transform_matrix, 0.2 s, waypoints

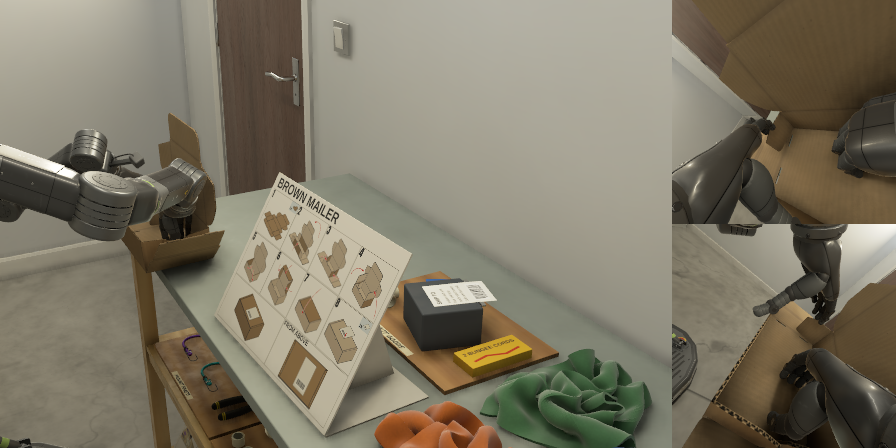R 474 -58 837, 1 1 -100, 6 100 1, 50, tips 15 15 124, 21 79 125, 4 80 125, -12 80 121, -27 82 110. L 436 62 878, 9 -5 -100, -73 -69 -3, 96, tips 13 36 107, 21 -129 107, 4 -131 108, -13 -130 105, -30 -124 85. Base. Camera 50 -1635 1571, 43 81 -39, 88 -47 -1
right matrix: -0.998 0.064 0.007 0.474 0.064 0.998 0.010 -0.058 -0.006 0.010 -1.000 0.837; gripper: 0.050; thumb: 0.015 0.015 0.124; index: 0.021 0.079 0.125; middle: 0.004 0.080 0.125; ring: -0.012 0.080 0.121; little: -0.027 0.082 0.110
left matrix: 0.681 -0.727 0.087 0.436 -0.726 -0.685 -0.049 0.062 0.095 -0.030 -0.995 0.878; gripper: 0.096; thumb: 0.013 0.036 0.107; index: 0.021 -0.129 0.107; middle: 0.004 -0.131 0.108; ring: -0.013 -0.130 0.105; little: -0.030 -0.124 0.085
base: 0.000 0.000 0.000

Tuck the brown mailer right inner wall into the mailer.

right matrix: -0.998 0.059 0.000 0.471 0.059 0.998 0.023 -0.059 0.001 0.023 -1.000 0.825; gripper: 0.046; thumb: 0.013 0.018 0.124; index: 0.021 0.080 0.125; ring: -0.013 0.080 0.121
left matrix: 0.685 -0.725 0.072 0.437 -0.724 -0.688 -0.051 0.062 0.086 -0.017 -0.996 0.870; thumb: 0.019 0.035 0.108; index: 0.021 -0.125 0.110; middle: 0.006 -0.129 0.110
